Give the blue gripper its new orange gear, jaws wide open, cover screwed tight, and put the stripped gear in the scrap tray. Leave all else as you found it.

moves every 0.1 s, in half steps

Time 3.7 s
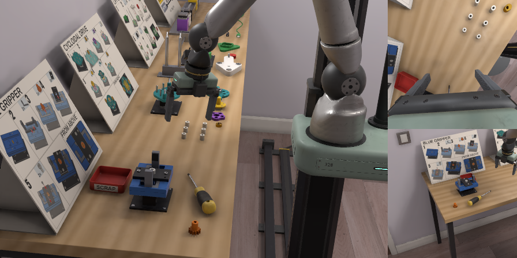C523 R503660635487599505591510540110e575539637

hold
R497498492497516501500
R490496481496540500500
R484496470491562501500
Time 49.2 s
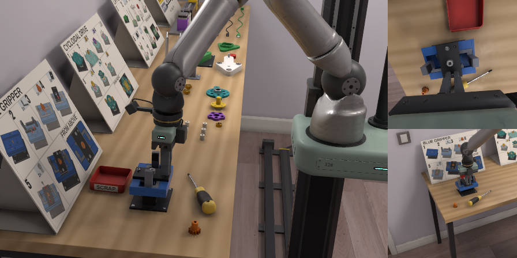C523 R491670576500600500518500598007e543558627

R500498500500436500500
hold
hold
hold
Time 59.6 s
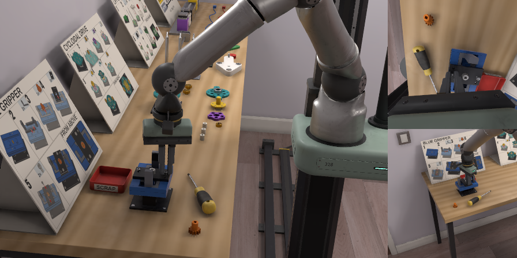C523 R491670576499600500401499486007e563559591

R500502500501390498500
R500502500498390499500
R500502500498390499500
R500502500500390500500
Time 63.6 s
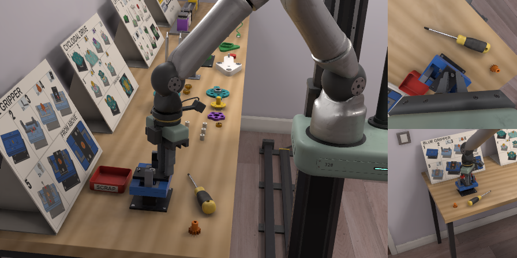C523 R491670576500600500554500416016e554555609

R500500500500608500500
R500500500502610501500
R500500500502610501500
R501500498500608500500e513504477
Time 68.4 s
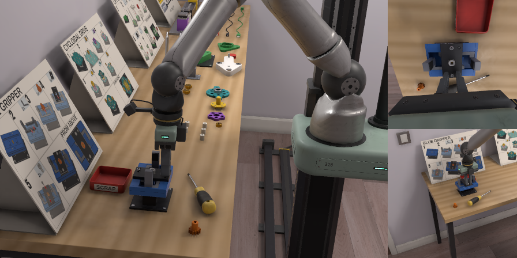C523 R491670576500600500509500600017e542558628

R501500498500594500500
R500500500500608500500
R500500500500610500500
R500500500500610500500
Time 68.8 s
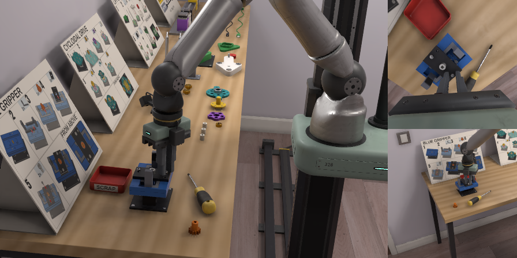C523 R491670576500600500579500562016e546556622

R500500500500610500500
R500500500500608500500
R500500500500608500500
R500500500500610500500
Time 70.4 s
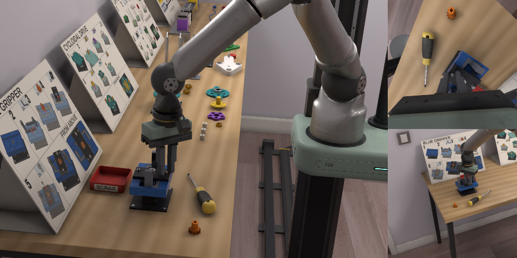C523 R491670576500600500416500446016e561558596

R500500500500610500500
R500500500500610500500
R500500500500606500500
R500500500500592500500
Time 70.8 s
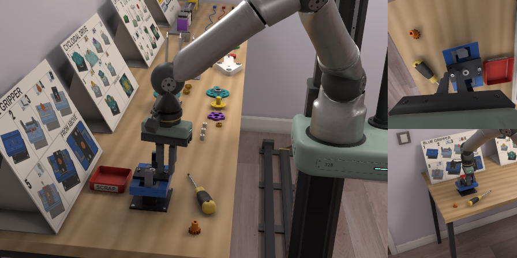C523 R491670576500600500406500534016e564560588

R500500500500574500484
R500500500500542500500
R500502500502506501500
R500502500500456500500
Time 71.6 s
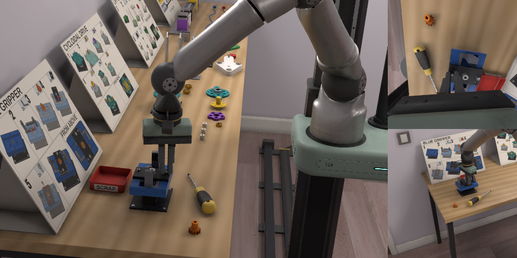C523 R491670576500600500403500476008e563559591

R500502500500390500500
R500502500500390500500
R500502500498390499500
R500502500500390500500e479492539
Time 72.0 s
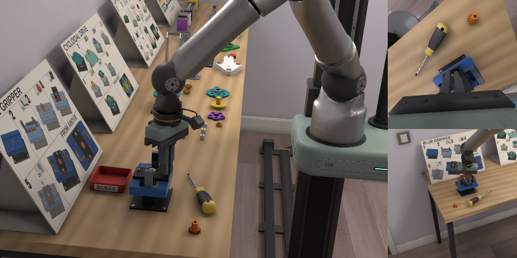C523 R491670576500600500453500411008e559557599

R500502500500390500500
R500502500501392498500
R500502500501392498500
R500502500500390500500
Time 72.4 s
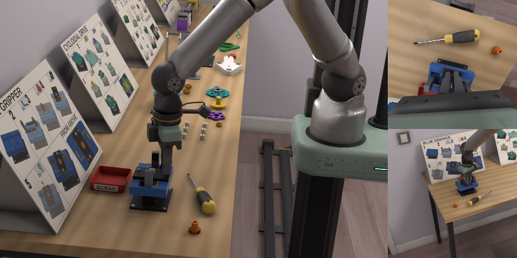C523 R491670576500600500534500406008e555555606

R500500500500390500500
R500500500500390500500
R500502500500392500500
R500500500500390500500
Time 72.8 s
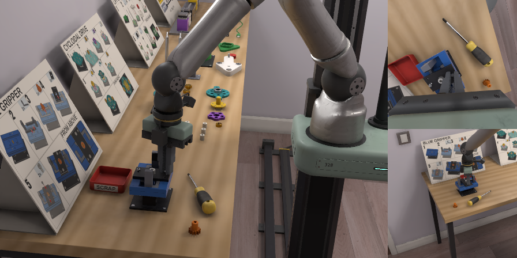C523 R491670576500600500593500462008e552555612

R500500500500390500500
R500500500500392500500
R500500500501392498500
R500500500501390498500
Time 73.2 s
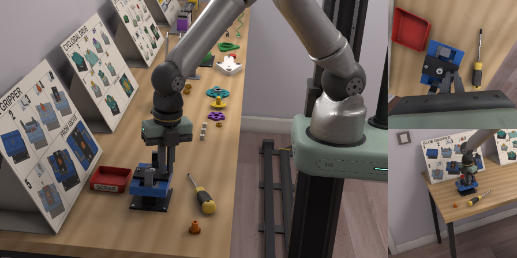C523 R491670576500600501590500544008e549556618

R500500500498390499500
R500500500498390499500
R500500500500390500500
R500500500500392500500e477510536
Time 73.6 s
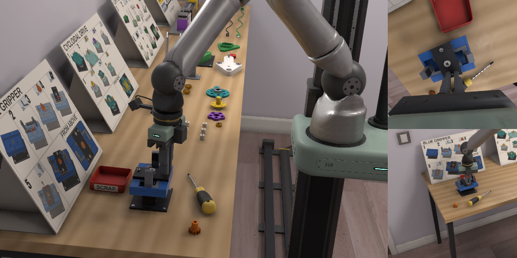C523 R491670576500600500527500596008e545557625

R500500500500398500500
R500500500500438500500
R500500500500478500500
hold
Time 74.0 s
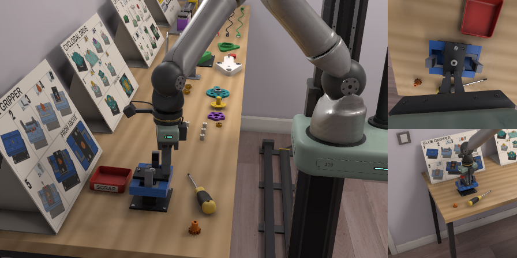C523 R491670576500600500489500599008e542559629

hold
R500500500500516500510
R500500500500538500508
R500500500500568500500
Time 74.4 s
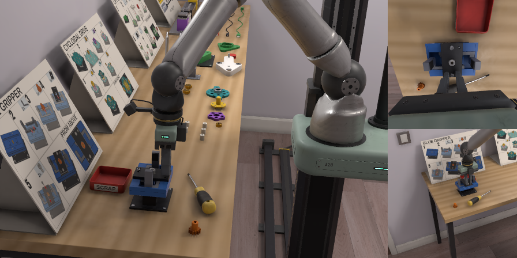C523 R491670576500600500509500600016e542558628

R500500500500596500500
R500500500500608500500
R500500500500608500500
R500500500500608500500
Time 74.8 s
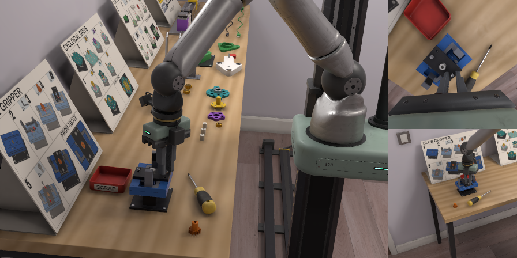C523 R491670576500600500579500562016e546556622

R500500500500608500500
R500500500500608500500
R500500500500610500500
R500500500500610500500
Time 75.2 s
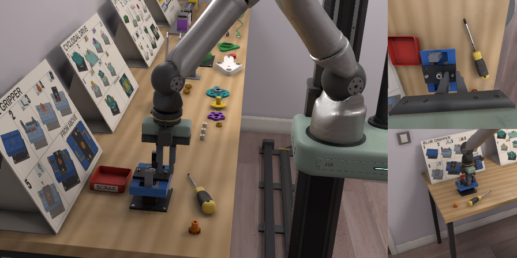C523 R491670576500600500599500483016e550555615

R500500500500608500500
R500500500500608500500
R500500500500610500500
R502500501500610500500
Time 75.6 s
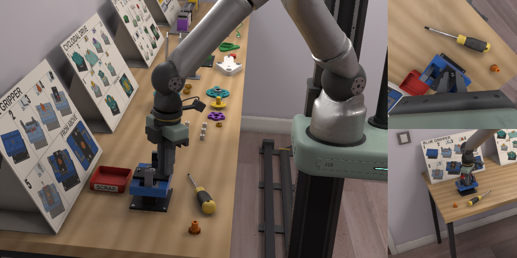C523 R491670576500600500554500416016e554555609

R502502501501610498500
R500502500501608498500
R498500499500608500500e514504475
R501498498500608500500
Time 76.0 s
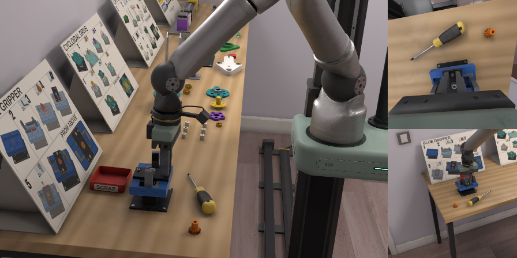C523 R491670576500600500474500404016e557556602

R502500501500610500500
R500502500502610501500
R500500500500610500500
R500500500500608500500
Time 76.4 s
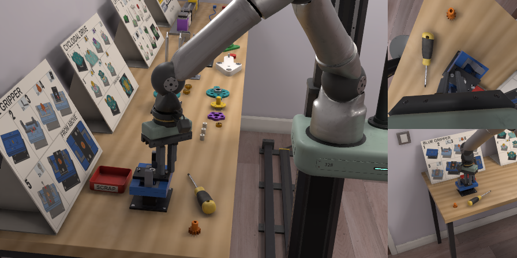C523 R491670576500600500411500455016e561557596

R500500500500608500500
R501502498500608500500
R500500500500606500500
R499500502500594500500
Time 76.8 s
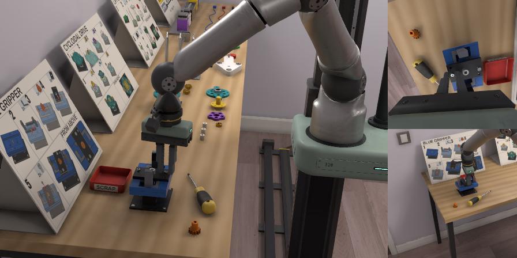C523 R491670576500600500406500534016e565560588

R500500500500574500484
R500500500500542500500
R500500500502508501500
R500500500500456500500
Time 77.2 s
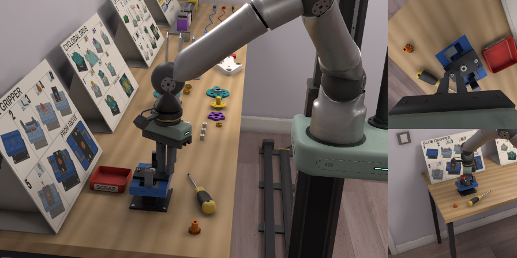C523 R491670576500600500415500552016e566562585

R501500498500412500500e483484534
R499500502500394500500
R500500500500390500500
R500500500500390500500
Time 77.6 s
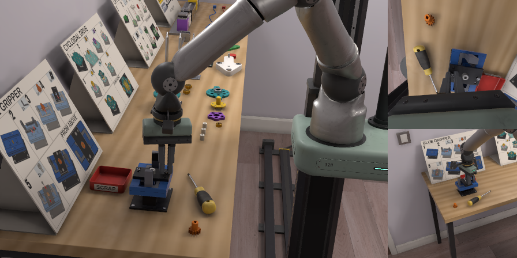C523 R491670576500600500403500475007e563559592

R500500500500392500500
R500500500500392500500
R500500500500392500500
R500500500500390500500
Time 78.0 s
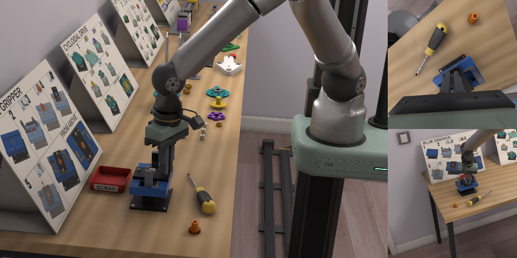C523 R491670576500600500453500412007e559556599

R500500500501390498500
R500500500501392498500
R500500500500390500500
R500500500500390500500
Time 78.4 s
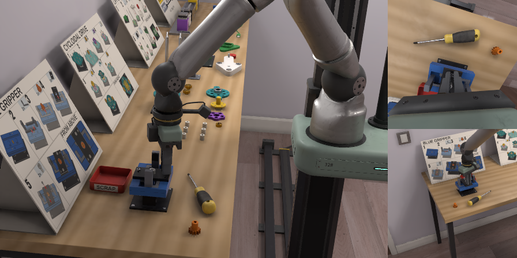C523 R491670576500600500535500406007e556555606

R500500500500392500500
R500500500500392500500
R500500500500390500500
R500500500500390500500
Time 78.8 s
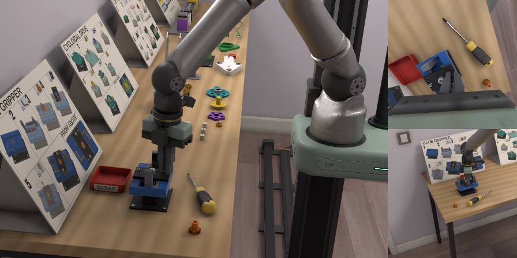C523 R491670576500600500593500463007e552555612

R500500500500392500500
R500500500501392498500
R500500500500390500500e478504534
R500500500500390500500
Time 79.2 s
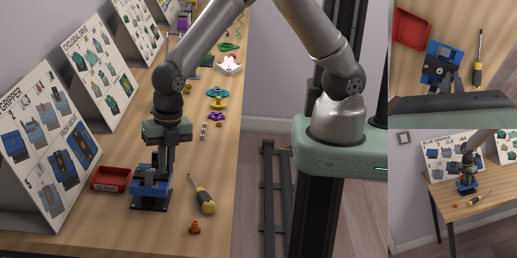C523 R491670576500600500590500544007e548556618

R500500500500390500500
R500498500500392500500
R500498500498392499500
R500498500500390500500
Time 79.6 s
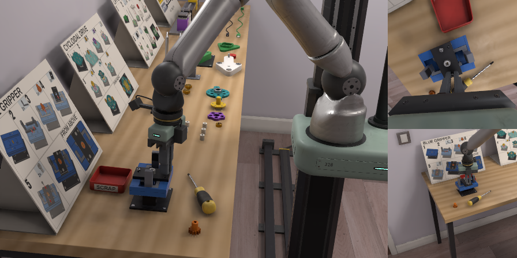C523 R491670576500600500528500596007e544557625

R500496500500398500500
R500498500501438498500
R500500500500480500500
hold
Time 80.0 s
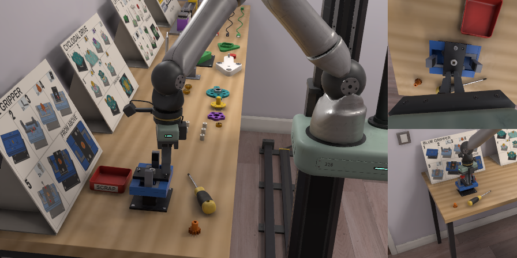C523 R491669576500600500489500599007e542558629

R500500500500500500500
hold
hold
R500502500
R500504500500500500510
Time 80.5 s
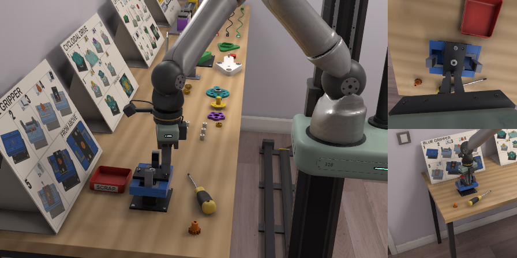C523 R491669576500600500489500599007e542558629

R500502500500500500509
hold
hold
R500498500500502500500
R498486499500516500500
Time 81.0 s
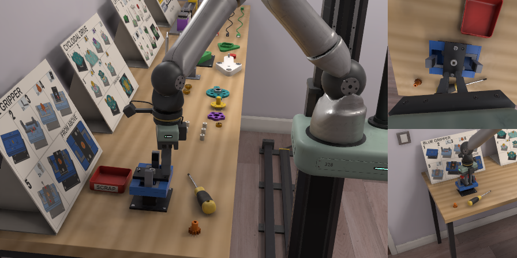C523 R491670576500600500490500599016e542558629

R496472500500536500500
R491474501500562500500
R487486501500584500500
R485494501500594500500
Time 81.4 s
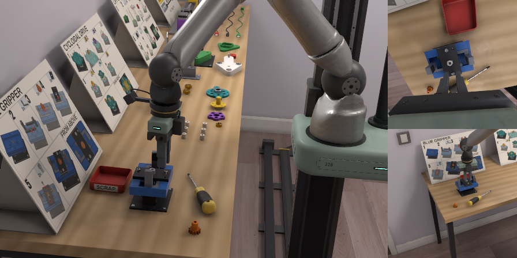C523 R489665576500600500525500597016e545556626

R484496502500596500516
R484498502500596500500
R485502501500594500524
R485506501500592500500
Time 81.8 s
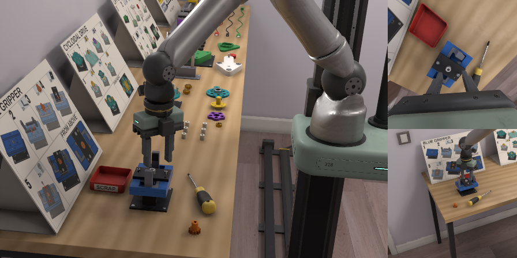C523 R485664577500600500588500548055e547556621

R485512501500588500527e496510481
R489522502500572500500
R491530501500552500516
R496530500500526500500
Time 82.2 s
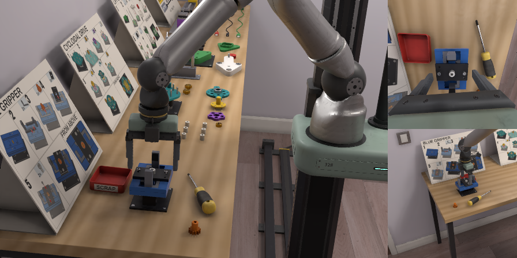C523 R483669577500600500600500494098e546559616

R500526500500508500500
R500516500
R500506500
hold
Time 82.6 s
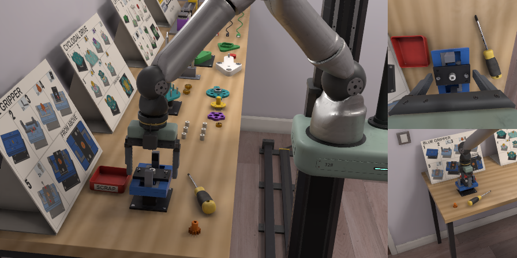C523 R483673577500600500600500491098e544560615

hold
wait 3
R500500500500500500460
R500500500500500500460
R500500500500500500460
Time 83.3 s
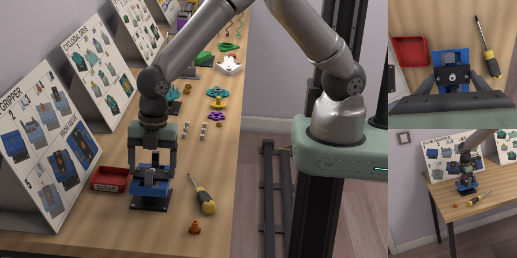C523 R483673577500600500600500491085e544560615

R500500500500500500490
R500490500500500500490
R500476500500500500490
R501456509
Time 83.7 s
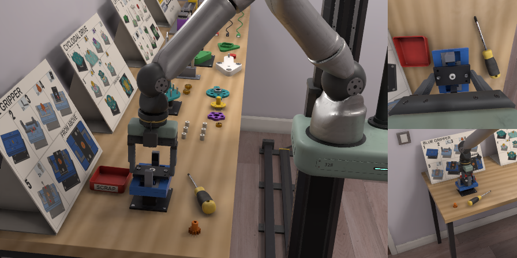C523 R483670577500600500600500491085e545559616

R501434524
R504432551
R508450578
R510486592
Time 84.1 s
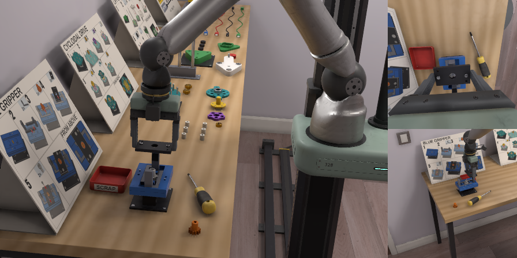C523 R484658588500600500600500491085e552552623

R508524591
R507558576
R504582555
R502594533
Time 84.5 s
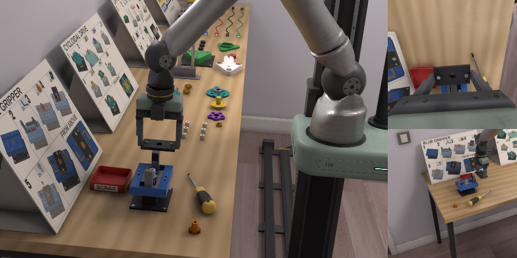C523 R485668604500600500600500491085e550552629

R502594518
R503580510
R500560504
R500538500
